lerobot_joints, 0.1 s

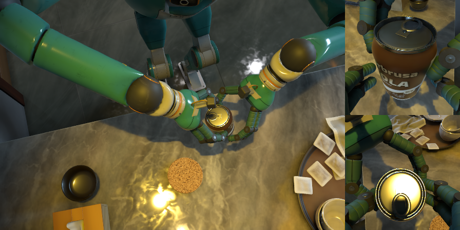R joints -24 142 55 110 -34 27 -130, 515 -61 165, 23 67 -70, 95 -31 1, 58, tips 0 -40 145, 12 34 146, -12 35 146. L joints 85 45 -35 115 -107 74 -97, 514 -37 129, 23 -67 -70, -97 -19 -13, 81, tips 0 51 146, 12 -48 147, -12 -48 147. Torso joints 331. Camera 689 -234 899, -29 9 -95, 30 95 0
{"right_j1.pos": -24.4, "right_j2.pos": 142.3, "right_j3.pos": 55.1, "right_j4.pos": 110.0, "right_j5.pos": -34.3, "right_j6.pos": 26.6, "right_j7.pos": -130.1, "right_grip.pos": 46, "right_thumb_x.pos": 0.0, "right_thumb_y.pos": -40.4, "right_thumb_z.pos": 145.3, "right_index_x.pos": 11.5, "right_index_y.pos": 34.4, "right_index_z.pos": 146.3, "right_middle_x.pos": -11.5, "right_middle_y.pos": 35.2, "right_middle_z.pos": 146.5, "left_j1.pos": 85.1, "left_j2.pos": 45.3, "left_j3.pos": -34.6, "left_j4.pos": 114.7, "left_j5.pos": -106.7, "left_j6.pos": 73.8, "left_j7.pos": -96.6, "left_grip.pos": 64, "left_thumb_x.pos": 0.0, "left_thumb_y.pos": 50.7, "left_thumb_z.pos": 145.6, "left_index_x.pos": 11.5, "left_index_y.pos": -47.7, "left_index_z.pos": 146.8, "left_middle_x.pos": -11.5, "left_middle_y.pos": -47.7, "left_middle_z.pos": 146.8, "t1.pos": 331.4}

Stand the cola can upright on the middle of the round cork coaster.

{"right_j1.pos": -24.3, "right_j2.pos": 142.1, "right_j3.pos": 55.2, "right_j4.pos": 110.0, "right_j5.pos": -34.3, "right_j6.pos": 26.6, "right_j7.pos": -130.1, "right_grip.pos": 35, "right_thumb_x.pos": 0.0, "right_thumb_y.pos": -15.4, "right_thumb_z.pos": 140.2, "right_index_x.pos": 11.5, "right_index_y.pos": 15.3, "right_index_z.pos": 142.3, "right_middle_x.pos": -11.5, "right_middle_y.pos": 15.1, "right_middle_z.pos": 142.4, "left_j1.pos": 85.1, "left_j2.pos": 44.8, "left_j3.pos": -35.1, "left_j4.pos": 114.1, "left_j5.pos": -107.3, "left_j6.pos": 73.6, "left_j7.pos": -96.7, "left_grip.pos": 61, "left_thumb_x.pos": 0.0, "left_thumb_y.pos": 48.0, "left_thumb_z.pos": 145.6, "left_index_x.pos": 11.5, "left_index_y.pos": -45.7, "left_index_z.pos": 146.8, "left_middle_x.pos": -11.5, "left_middle_y.pos": -45.7, "left_middle_z.pos": 146.8, "t1.pos": 331.4}
